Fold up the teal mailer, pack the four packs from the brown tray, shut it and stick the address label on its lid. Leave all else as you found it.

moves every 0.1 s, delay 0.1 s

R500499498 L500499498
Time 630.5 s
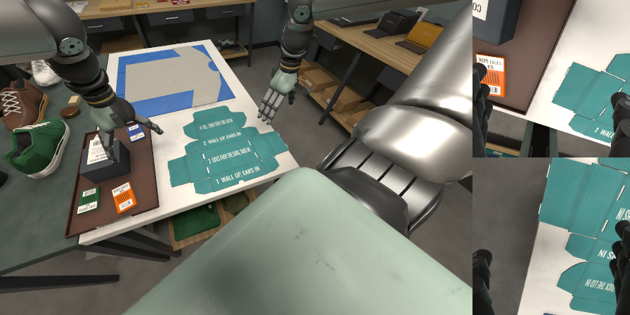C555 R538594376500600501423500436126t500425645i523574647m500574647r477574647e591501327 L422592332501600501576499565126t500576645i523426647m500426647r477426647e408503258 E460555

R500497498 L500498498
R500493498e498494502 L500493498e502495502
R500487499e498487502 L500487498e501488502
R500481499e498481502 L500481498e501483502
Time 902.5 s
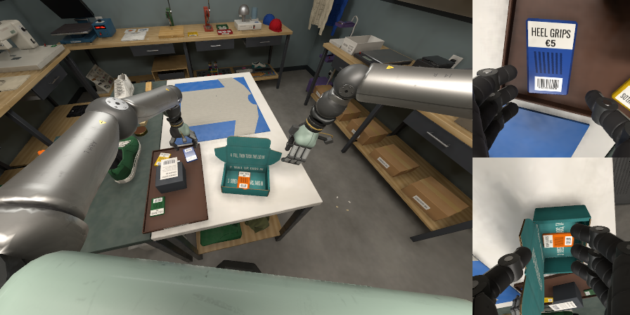C552 R551619352474597503491501400042t500469645i523529647m500529647r477529647e614528293 L431659398503600501409503459073t500547645i523456647m500456647r477456647e426559326 E506552

hold
hold
L496500490500500501500
L491502482499499502500
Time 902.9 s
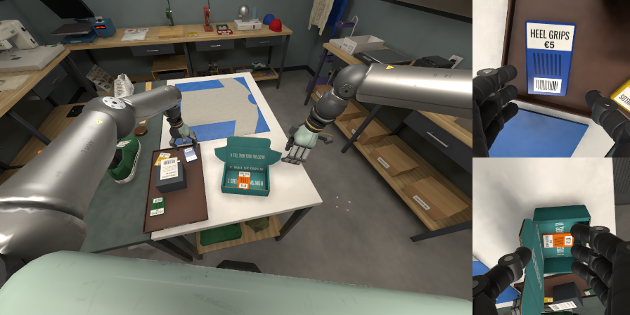C552 R551619352474597503491501400042t500469645i523529647m500529647r477529647e614528293 L431659397503600501409503459073t500547645i523456647m500456647r477456647e425558326 E506552

L486504477
L486507477499499501500
L490512484
L496515492
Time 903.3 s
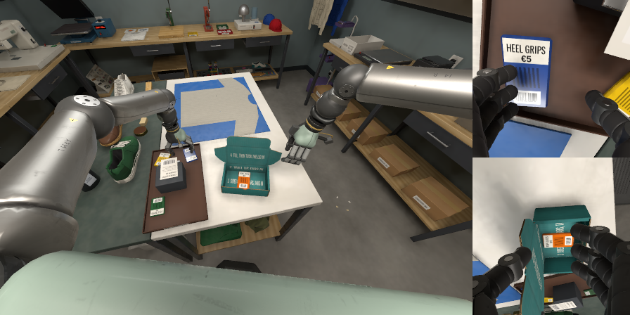C552 R551619352474597503491501400042t500469645i523529647m500529647r477529647e614528293 L426661389501600500410501457073t500547645i523456647m500456647r477456647e413556323 E506552

L500514496
L500510498
L498504498
L495504497m500499500
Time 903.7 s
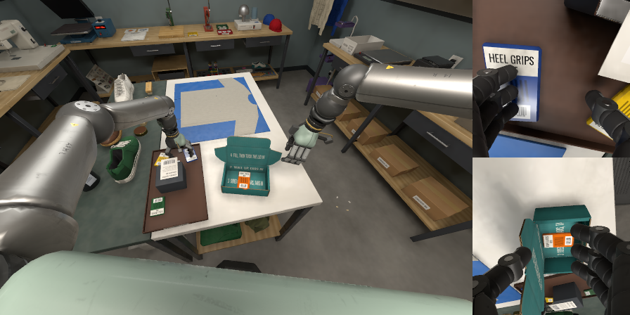C552 R550619352474597503491501400042t500469645i523529647m500529647r477529647e614528293 L425666388501600500410501457072t500547645i523456647m500456647r477456646e413559322 E506552

L493504497
L491504497
L492504497i500501500
L493502497r500502500
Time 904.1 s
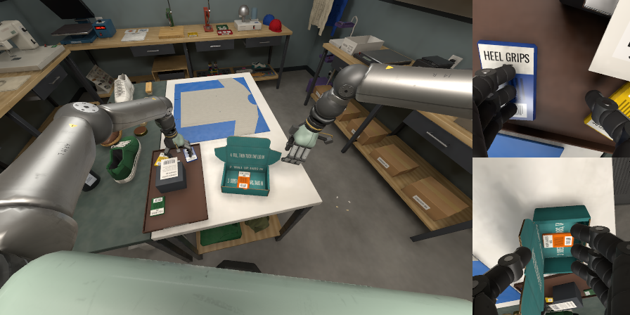C552 R550619353474597503491501400042t500469645i523529647m500529647r477529647e613529294 L423667388502600500409502458075t500547645i523455647m500454646r477454646e411560322 E506552

L495494497m500502500
L499485498i500502500
L511481503i500501500
L522483507501500499500
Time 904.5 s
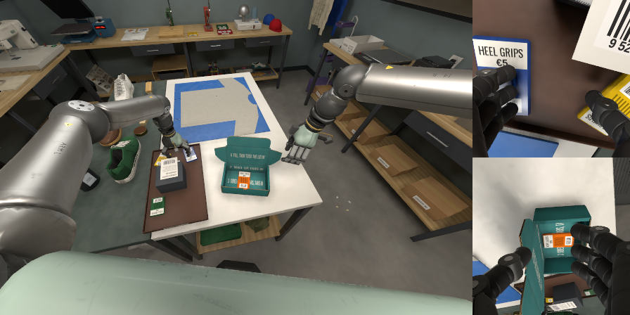C552 R551619352474597503491501400042t500469645i523529647m500529647r477529647e614528293 L422664388501600500410501457073t500547645i523456647m500456647r477456646e410558321 E506552

L526488508
L521493507501499499500
L512497503
L503498500
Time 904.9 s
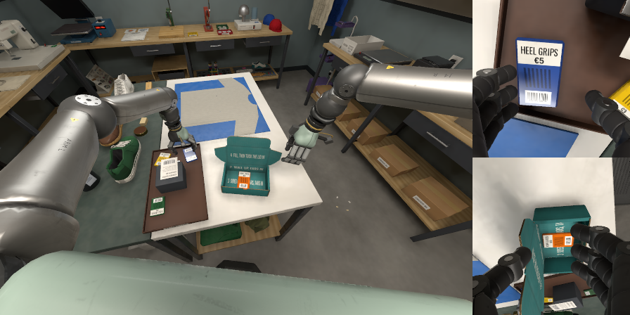C552 R551619352474597503491501400042t500469645i523529647m500529647r477529647e614528293 L430659391502600501410503457073t500547645i523456647m500456646r477456646e416556324 E506552

L499499498
hold
L500500498
L502507503
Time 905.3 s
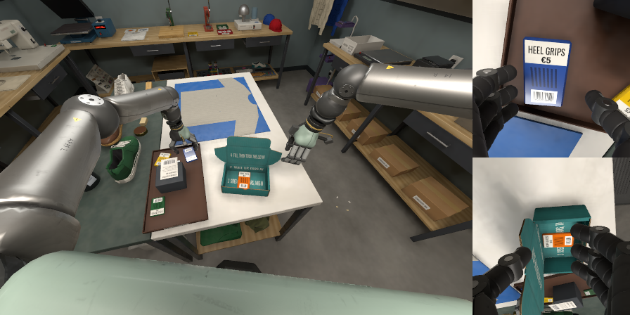C552 R551619352474597503491501400042t500469645i523529647m500529647r477529647e614528293 L432659392503600501410503457073t500547645i523456647m500456646r477456646e417556324 E506552

L503514507
L503518505
L502518502e524518502
L500514499e517514501
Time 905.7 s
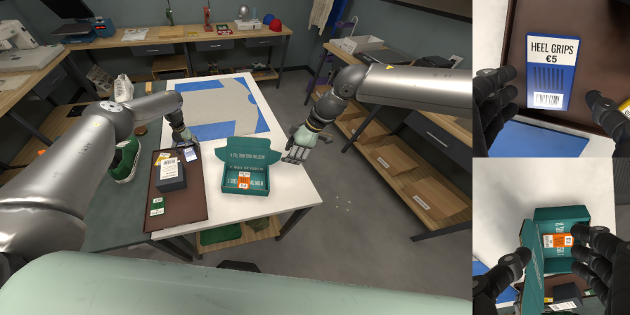C552 R551619352474597503491501400042t500469645i523529647m500529647r477529647e614528293 L433663395503600501410503457073t500547645i523456647m500456646r477456646e424562325 E506552

L500509498e514511500
L499504497
hold
hold
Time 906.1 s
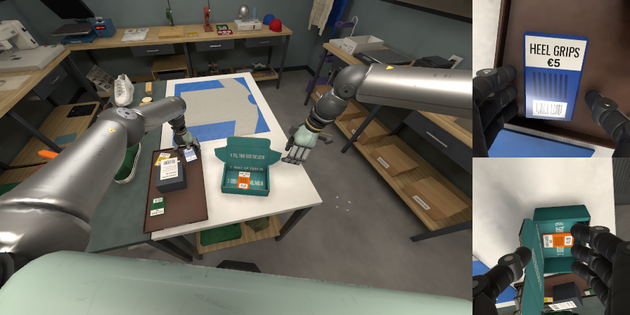C552 R550619352474597503491501400042t500469645i523529647m500529647r477529647e614529294 L433669396502600501410503457073t500546645i523456647m500456646r477456646e428565325 E506552

L500502497
Lt500498500i500502500m500502500r500502500
Lt500495500i500505500m500505500r500505500
Lm500505500r500505500
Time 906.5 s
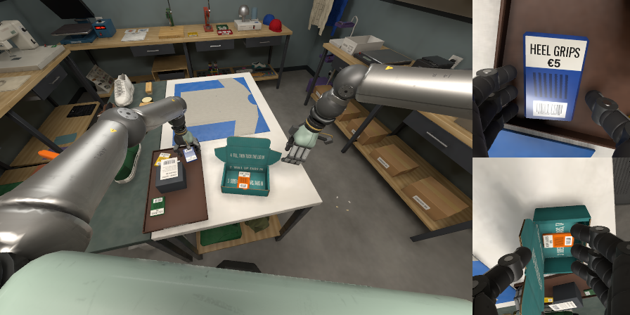C552 R550620353474597503491501400042t500469645i523529647m500529647r477529647e613529294 L433669396502600501410502457072t500546645i523456647m500456646r477456646e429565325 E506552

Lt500495500i500505500m500505500r500505500
L500503497t500495500i500505500m500505500r500505500
Lt500495500i500505500m500505500r500505500
L501504497t500494500i500505500m500505500r500505500
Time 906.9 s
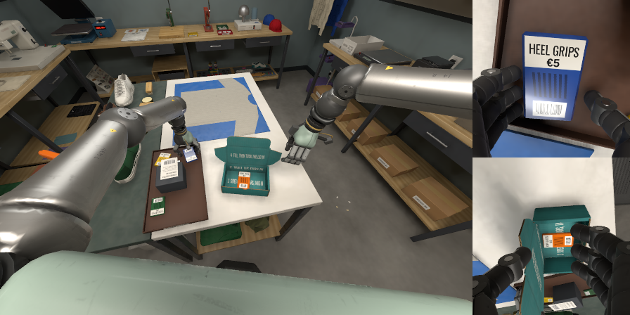C552 R551619353474597503491501400042t500469645i523529647m500529647r477529647e614529294 L433669396502600501410502457066t500545645i523461647m500462646r477462646e429565325 E506552

Li500505500m500505500r500505500
Li500505500m500505500r500505500
Li500505500m500505500r500505500
Li500505500m500505500r500505500
